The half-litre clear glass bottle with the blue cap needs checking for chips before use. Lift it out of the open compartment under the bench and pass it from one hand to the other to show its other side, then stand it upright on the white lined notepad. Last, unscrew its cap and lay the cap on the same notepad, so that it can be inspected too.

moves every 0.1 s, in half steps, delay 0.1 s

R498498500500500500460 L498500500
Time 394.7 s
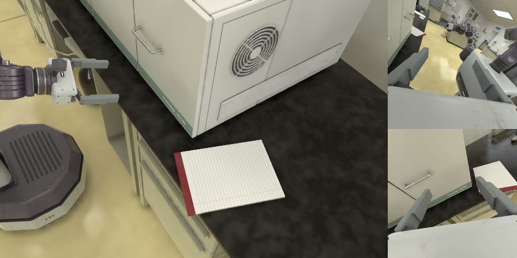C553 R461658406589529536534511407104e363667341 L380643524532507406410472467104e320689601

R486492508496494506460 L506512492504502500500
R468480522490482514460 L518530482512504500500
R461480541484476520462 L526542474518504498500
R467488554484472522500 L528550472520504498500
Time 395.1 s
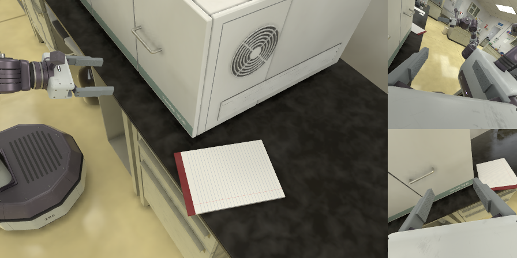C553 R456655410582539542543508410080e363659342 L384648521530514406409475467104e324688601

R477500568484470520500 L526556472518504498500
R489512576486470518500 L524558472518504498500
R499526580488468518500 L518560468518504498500
R507538580492466516500 L514560468518502498500
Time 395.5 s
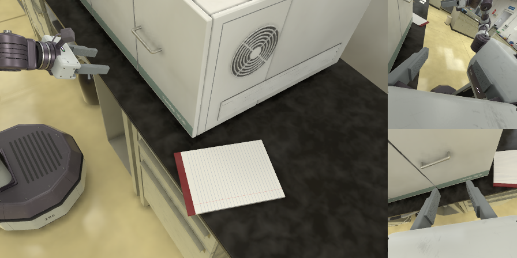C553 R454657425564555553561506421059e376648344 L389661515527526407407481467104e329686600

R509550580496464514500 L510562468516500498500
R509560584500464510500 L506562468514500496500
R503564590502464508500 L504562468512502496500
R497562594502464506500 L504562472510502498500
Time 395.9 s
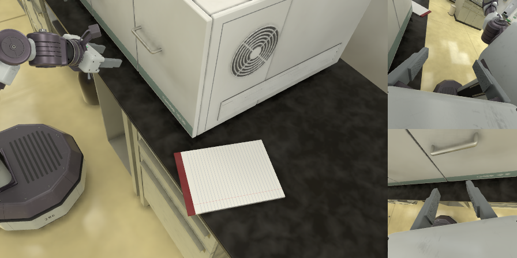C553 R456670443543561567578512439059e394651348 L391674507527535410407487467104e333689598

R489556598502466506500 L504562476508500498500
R481550602502466504500 L502564478508500498500
R475542602502468502500 L504564482506502498500
R469534604502470502500 L506564484504502500500
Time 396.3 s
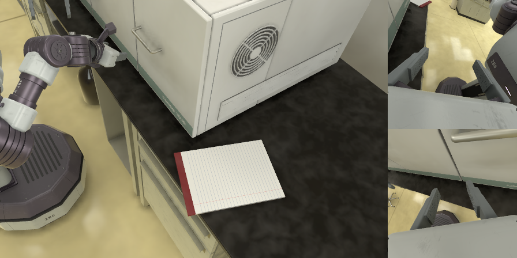C553 R454681464523561576591515460059e414659357 L393688503527539412406489467104e334696595

R459530603504472498500 L506564484
R447532597508472496500 L502564484502500498500
R437538589514472496500 L496564484504500498500
R431542579520474496500 L492564482504500498500
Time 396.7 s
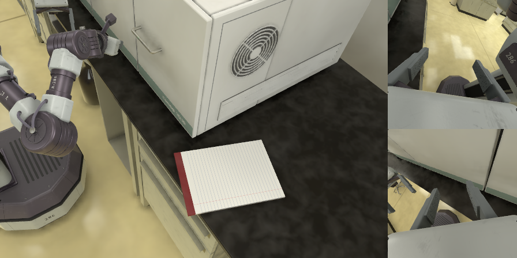C553 R445688483509558581596515478059e428667368 L394700500526540412406490467104e334702593

R431548571524474498500 L490566478502498498500
R437554559528476502500 L488568478502496496500
R441554541530478502500 L484566478
R442552519530482502500 L478564476502496498500
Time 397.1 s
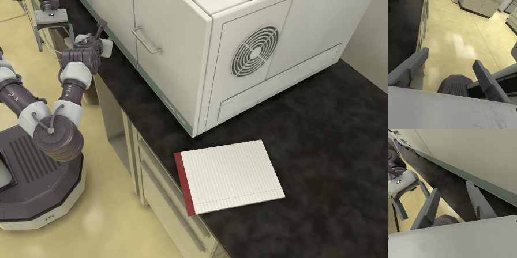C553 R430700498492540591599517502059e429679371 L392716495529541414406493466104e328714588

R440546493528484502500 L478562476502494498500
R440540469528484502500 L480564478502490498500
R437542451524486502500 L484566482502490500500
R439552441516488502500 L492564490502488502500
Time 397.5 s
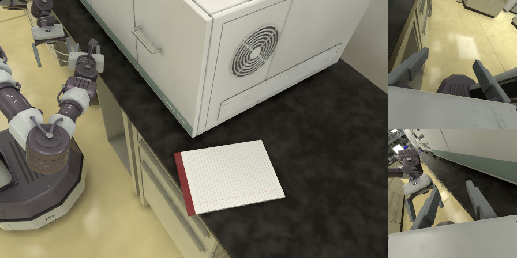C553 R418710493480522596597516516059e422677364 L388730490534542416408494460104e320724583

R443568443506494500500 L500564496502488502500
R453582453498504498500 L502564498504486502500
R468596468492514496500 L504564498504484502500
R482604482484522494500 L504560498504484502500
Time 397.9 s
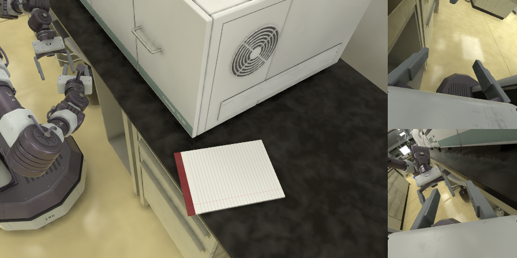C553 R408727483483522596598515514059e419676361 L389744489541544421413494451104e311731577

R494602492480526492500 L506560500506484504500
R506590500478528490500e490560508 L506556502506484504500e472530466
R512582500478530492500 L508552504506482504500
R514574498478530492500 L510550504506482504500
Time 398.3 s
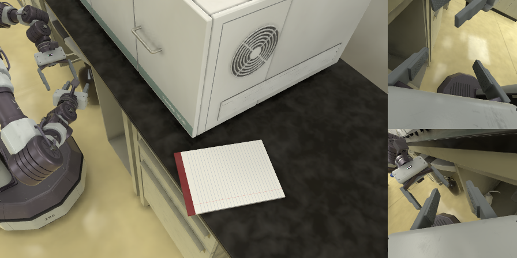C553 R409747482504536593599510492059e416690362 L390756489549549428420493441104e305737570

R508554494482522494500 L506538504506486504500
R504524496490512498500 L502518502
hold
hold
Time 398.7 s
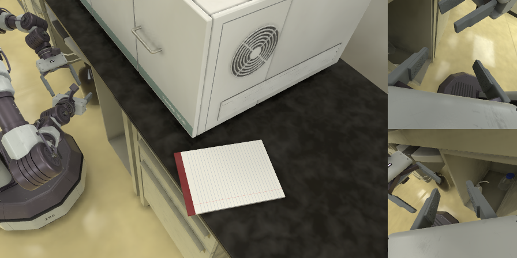C553 R411754481514543589598507481059e414696363 L392761489552552432424494436104e303739567

L498498500
hold
R496498500
L498496500
R496498500
hold
L498498500
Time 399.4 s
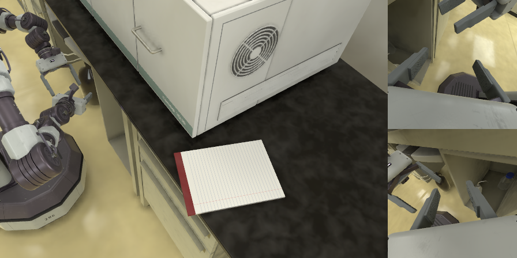C553 R410754481514543589598507481059e414696363 L391761489552552432424494436104e303739567

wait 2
R498502502 L498504500
R498510502e500512500 L498512500e500512500
R498520500e502522500 L498520500e500522500
R498528500e502530500 L498526500e502532502
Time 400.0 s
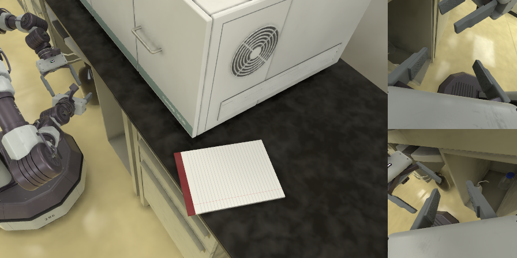C553 R410756481514543589598507481059e414698363 L391763489552552432424494436104e303742567

R498532500e500536500 L498534500e502536500
R498540500e500542500 L498542500e500542500
R498548500e500548502 L498548500e498544498
R498552500e498550502 L498552500e496546496
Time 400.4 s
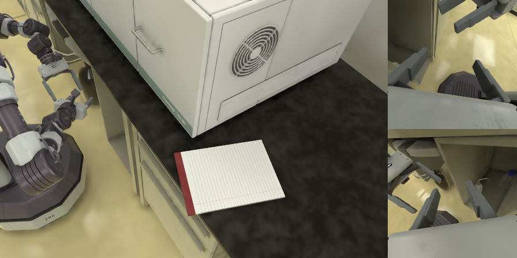C553 R410764481514544589598507481059e414707363 L391771489552552432424494436104e302750567

R498548500e498548502 L498548500e496544496
R498544500e500544500 L498544500e498542498
R498538500e500540500 L498538500e502540502
R500538500e500540500 L498538500e502540502
